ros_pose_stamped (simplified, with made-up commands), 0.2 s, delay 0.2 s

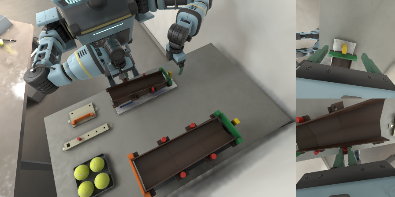R 413 -33 137, -1 0 -100, 0 -100 0, 13. L 470 239 140, -1 0 -100, 100 0 -1, 104. Base. Camera 906 -89 794, -44 15 -89, 45 89 -7
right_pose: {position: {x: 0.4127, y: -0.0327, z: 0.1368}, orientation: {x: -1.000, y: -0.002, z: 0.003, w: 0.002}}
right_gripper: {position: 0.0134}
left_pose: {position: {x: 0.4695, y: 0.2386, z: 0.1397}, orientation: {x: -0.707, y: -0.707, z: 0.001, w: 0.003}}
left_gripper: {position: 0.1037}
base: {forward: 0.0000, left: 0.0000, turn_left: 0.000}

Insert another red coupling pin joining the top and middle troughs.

right_pose: {position: {x: 0.4128, y: -0.0328, z: 0.1274}, orientation: {x: -1.000, y: -0.002, z: 0.003, w: 0.003}}
right_gripper: {position: 0.0004}
base: {forward: -0.0001, left: 0.0002, turn_left: 0.000}
